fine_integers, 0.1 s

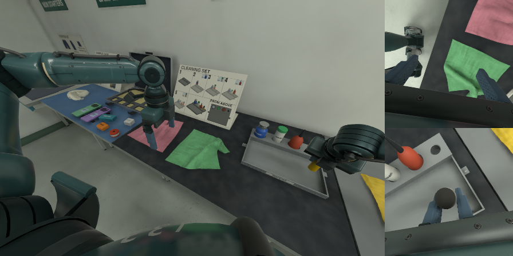R 519 -291 100, 48 -26 -84, -47 -88 1, 25. L 385 241 173, -1 1 -100, 100 -1 -1, 110. Base. Camera 109 30 476, 72 27 -64, 35 -94 0
51893,-29105,9963,27976,-6887,8213,2505,38493,24148,17327,-22150,-22038,-20,11000,0,0,0

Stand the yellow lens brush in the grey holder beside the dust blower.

56873,-30951,10232,28998,-4207,8657,1719,38503,24146,17335,-22151,-22039,-23,11000,-23,-2,-1
